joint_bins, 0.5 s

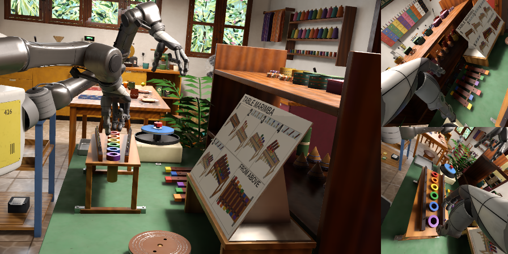R joints 113 51 -74 109 129 -56 -14, 504 59 258, 0 0 -100, -8 100 0, 51, tips 13 17 134, 25 84 135, 7 84 135, -11 43 70. L joints 96 96 -45 107 100 -98 39, 519 432 420, 0 0 -100, -100 0 0, 104, tips 9 10 133, 26 -112 135, 7 -113 135, -11 -43 71. Torso joints 525. Base. Camera 1061 -936 521, -29 93 -21, 94 32 9

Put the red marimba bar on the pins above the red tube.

128 128 128 129 128 128 128 122 128 128 128 128 128 128 128 128 128 128 128 129 126 129 129 130 128 129 128 255 128 128 128 128 128 128 128 128 128 128 128 128 132 128 128 128
